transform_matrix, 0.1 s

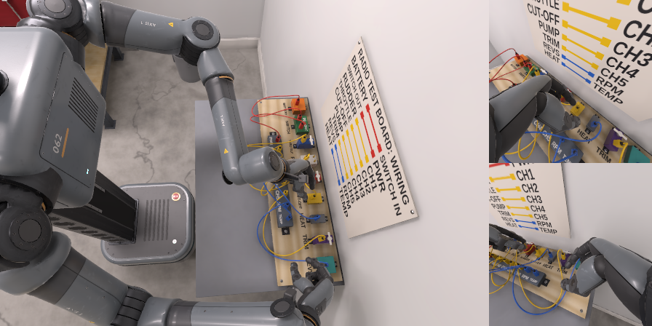R 601 -289 133, -15 63 -76, 99 10 -12, 11, tips 17 27 124, 25 66 125, 6 44 75, -13 40 67. L 643 -91 127, 41 -49 -77, -52 -82 25, 12, tips 17 -26 124, 25 -66 125, 6 -44 75, -13 -41 66. Base. Camera 418 -299 850, 7 38 -92, 100 -7 5
right matrix: 0.000 0.988 -0.155 0.601 0.772 0.099 0.628 -0.289 0.636 -0.119 -0.763 0.133; gripper: 0.011; thumb: 0.017 0.027 0.124; index: 0.025 0.066 0.125; middle: 0.006 0.044 0.075; ring: -0.013 0.040 0.067
left matrix: 0.755 -0.515 0.405 0.643 -0.295 -0.819 -0.492 -0.091 0.585 0.252 -0.771 0.127; gripper: 0.012; thumb: 0.017 -0.026 0.124; index: 0.025 -0.066 0.125; middle: 0.006 -0.044 0.075; ring: -0.013 -0.041 0.066
base: 0.000 0.000 0.000

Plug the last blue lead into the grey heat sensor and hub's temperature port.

right matrix: 0.033 0.991 -0.127 0.585 0.765 0.057 0.641 -0.287 0.643 -0.119 -0.757 0.135
left matrix: 0.714 -0.595 0.369 0.620 -0.360 -0.764 -0.536 -0.048 0.601 0.249 -0.760 0.145; thumb: 0.017 -0.027 0.124
